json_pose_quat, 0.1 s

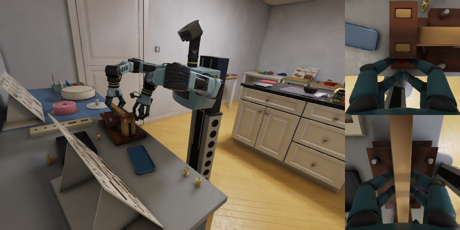R 491 -121 124, 0 0 -100, -98 -21 0, 24, tips 19 -20 130, 19 19 130, -19 20 130, -19 -20 130. L 393 37 118, 33 7 -94, 22 -98 0, 19, tips 19 17 130, 19 -19 131, -19 -6 126, -19 5 126. Base. Camera 617 862 494, -43 -82 -38, -90 44 7
{"right": {"position": [0.491, -0.121, 0.124], "rotation": [0.000, 0.778, -0.629, -0.001], "gripper": 0.024, "thumb": [0.019, -0.020, 0.130], "index": [0.019, 0.019, 0.130], "middle": [-0.019, 0.020, 0.130], "ring": [-0.019, -0.020, 0.130]}, "left": {"position": [0.393, 0.037, 0.118], "rotation": [0.018, -0.979, -0.107, -0.172], "gripper": 0.019, "thumb": [0.019, 0.017, 0.130], "index": [0.019, -0.019, 0.131], "middle": [-0.019, -0.006, 0.126], "ring": [-0.019, 0.005, 0.126]}, "base": [0.000, 0.000, 0.000]}

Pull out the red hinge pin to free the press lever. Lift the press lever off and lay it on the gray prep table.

{"right": {"rotation": [0.000, 0.778, -0.629, 0.000], "gripper": 0.009, "thumb": [0.019, -0.003, 0.122], "index": [0.019, -0.009, 0.116], "middle": [-0.019, -0.009, 0.116], "ring": [-0.019, 0.010, 0.116]}, "left": {"position": [0.390, 0.036, 0.117], "gripper": 0.004, "thumb": [0.019, 0.003, 0.125], "index": [0.019, 0.005, 0.121], "middle": [-0.019, 0.003, 0.123], "ring": [-0.019, -0.004, 0.122]}}
